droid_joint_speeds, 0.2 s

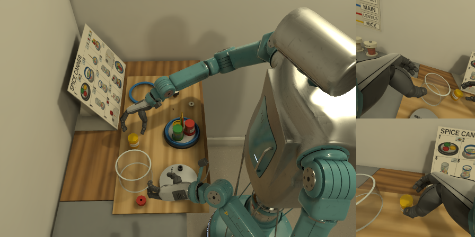R joints 34 37 -43 83 39 -38 59, 570 -200 93, 14 54 -83, 97 -25 0, 60, tips 15 9 124, 24 84 126, 7 84 125. L joints 11 32 -37 129 -3 -59 105, 446 91 210, 41 -71 -57, -87 -50 0, 52, tips 15 -13 125, 21 -80 125, 4 -81 125. Torso joints 437. Base. Camera 385 593 1180, 0 -62 -79, -100 1 -1

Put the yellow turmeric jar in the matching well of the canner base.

[-0.02, -0.18, -0.04, -0.23, -0.11, 0.14, -0.03, 0.38, 0.000, 0.000, 0.000, 0.000, 0.000, 0.000, 0.000, 0.000, 0.000, 0.00, 0.00, 0.00, 0.00, 0.00, 0.00, 0.00, 0.46, 0.000, 0.000, 0.000, 0.000, 0.000, 0.000, 0.000, 0.000, 0.000, 0.000, 0.000, 0.000, 0.00]
